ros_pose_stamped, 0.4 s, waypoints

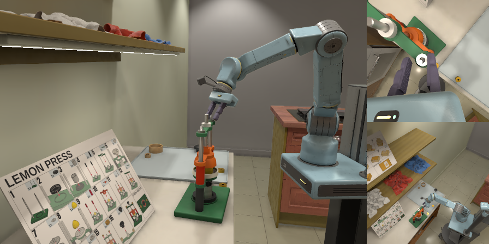R 577 178 296, 48 32 -82, 55 -84 0, 30. Base. Camera 733 1178 495, -6 -97 -22, -100 6 1
pose: {position: {x: 0.5772, y: 0.1779, z: 0.2957}, orientation: {x: -0.914, y: -0.272, z: -0.287, w: 0.088}}
gripper: {position: 0.0299}
base: {forward: 0.0000, left: 0.0000, turn_left: 0.000}

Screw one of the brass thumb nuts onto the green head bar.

pose: {position: {x: 0.5742, y: 0.1728, z: 0.3237}, orientation: {x: -0.907, y: -0.305, z: -0.277, w: 0.090}}
